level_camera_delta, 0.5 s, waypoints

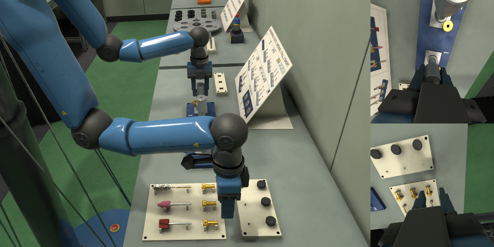R 69 589 491, 0 100 0, -1 0 -100, 36. L 30 600 1078, 0 100 0, -100 0 2, 38. Base. Camera 707, -3 57 82, 100 5 0

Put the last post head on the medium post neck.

L499510500500500500462 B500500500
